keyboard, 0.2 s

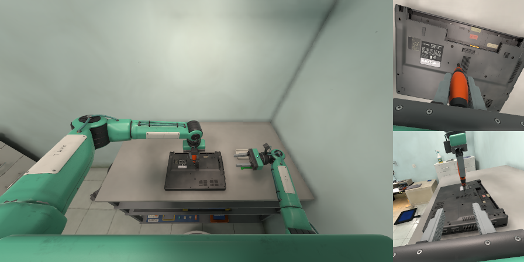R 227 641 390, -99 12 -1, -1 0 100, 50. L -13 630 409, 0 100 0, 100 0 6, 26. Base. Head 0 46. Camera 759, 0 72 69, 100 0 0

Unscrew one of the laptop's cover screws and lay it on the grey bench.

L> s1 e26 x26
